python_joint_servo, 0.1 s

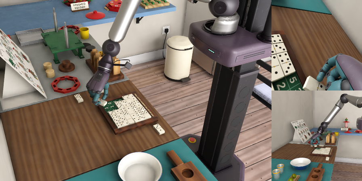R joints 53 77 39 93 -16 6 -64, 550 -102 43, -1 0 -100, 83 56 -1, 11, tips 17 29 107, 18 64 108, 6 45 63, -10 43 56, -22 42 51. Torso joints 811. Base. Camera 910 896 869, -38 -72 -58, -89 45 3
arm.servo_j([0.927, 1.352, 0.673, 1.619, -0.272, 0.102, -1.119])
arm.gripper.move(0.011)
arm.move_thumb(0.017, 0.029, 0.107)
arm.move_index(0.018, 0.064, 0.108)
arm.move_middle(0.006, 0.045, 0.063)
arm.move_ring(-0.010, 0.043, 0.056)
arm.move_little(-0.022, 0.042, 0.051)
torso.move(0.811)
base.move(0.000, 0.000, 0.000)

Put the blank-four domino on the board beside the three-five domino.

arm.servo_j([1.088, 1.476, 0.847, 1.525, -0.490, 0.569, -1.510])
arm.gripper.move(0.000)
arm.move_thumb(0.018, 0.034, 0.104)
arm.move_index(0.019, 0.058, 0.105)
arm.move_middle(0.007, 0.045, 0.063)
arm.move_little(-0.021, 0.041, 0.051)
